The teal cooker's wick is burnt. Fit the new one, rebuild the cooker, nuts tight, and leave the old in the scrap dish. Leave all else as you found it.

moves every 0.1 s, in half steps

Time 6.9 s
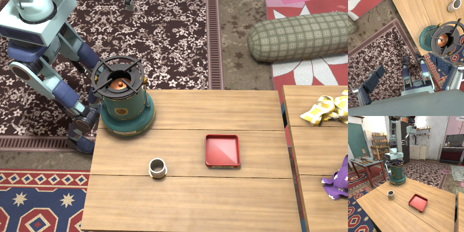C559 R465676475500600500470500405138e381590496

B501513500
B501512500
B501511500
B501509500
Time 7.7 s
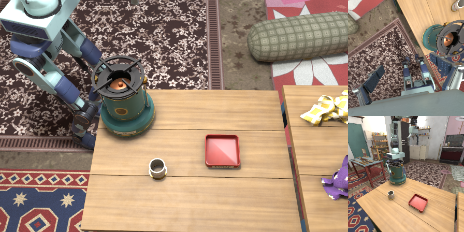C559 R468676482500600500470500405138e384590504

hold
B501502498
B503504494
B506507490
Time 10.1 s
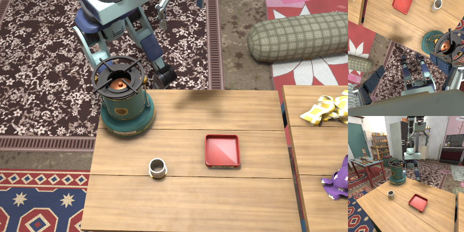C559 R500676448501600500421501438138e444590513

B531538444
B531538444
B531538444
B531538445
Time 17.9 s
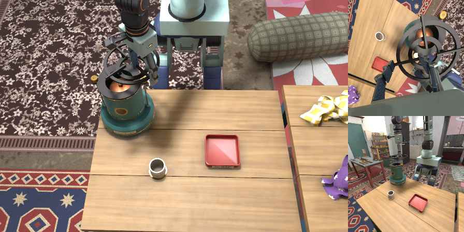C559 R472697410500600500432500573079e501589484

R602514503
R602522503
R601528501
R601534501
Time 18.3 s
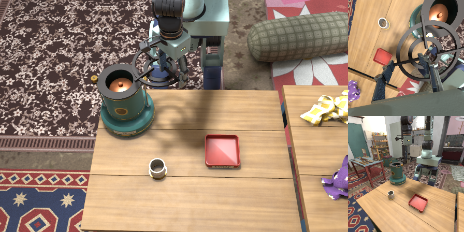C559 R492700410500600500432500573079e505588486

R598538502
R594540503
R594544503502500500500
R595546501
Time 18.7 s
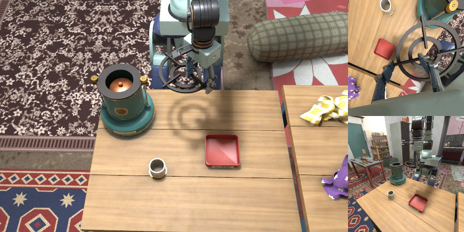C559 R514710411500600500432500573079e508589481

R592548502
R588552501
R588554501
R588558501
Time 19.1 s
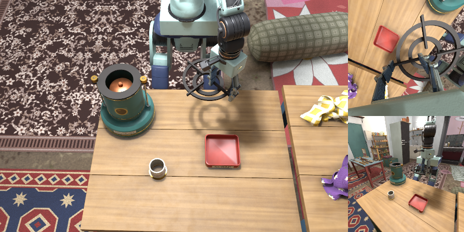C559 R534721411500600500432499574079e515593471

R586560503
R582562502
R580564501
R576568500
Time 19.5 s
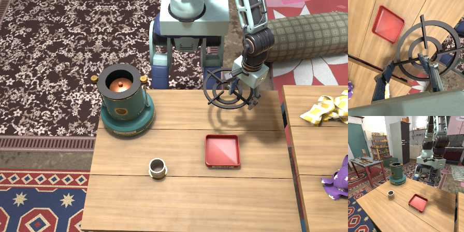C559 R555738411500600501432499574079e526600459

R572570501
R565574502
R559580502
R547582501
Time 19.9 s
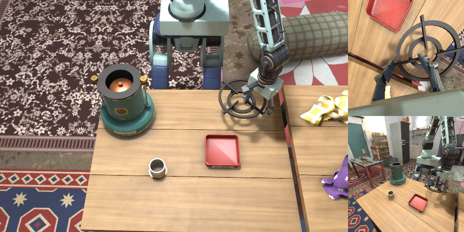C559 R570755411500600501432499574079e540612450

R533574500
R518562500501500502500
R506546500
R500532500
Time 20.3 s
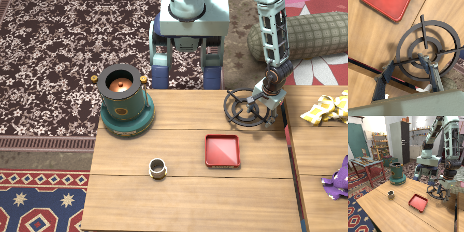C559 R575770411499600501432499574079e548623444

R500524502
R500516500
hold
hold
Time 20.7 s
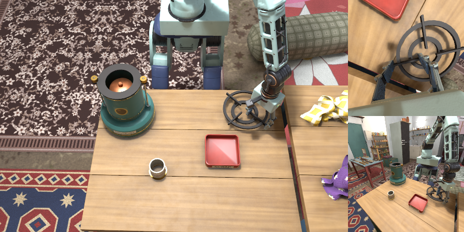C559 R575773411499600501432499574079e550626443

R500498500
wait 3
R500500500500500500517
hold
hold
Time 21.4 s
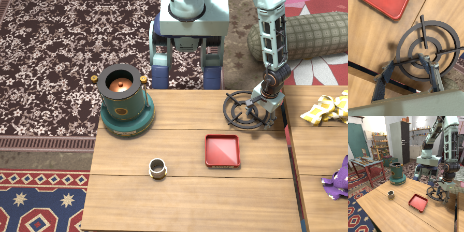C559 R575773411499600500432499574085e549625443

hold
hold
R500488500
R500472500
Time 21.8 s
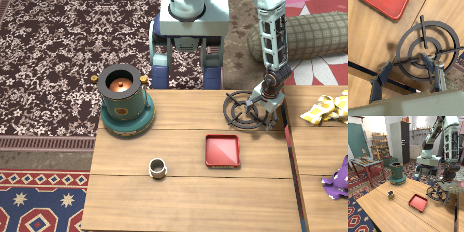C559 R575772411499600501432499574096e549625443

R496446501500504500500
R491422502500510500494
R477412502500530500500
R460410504500552500492
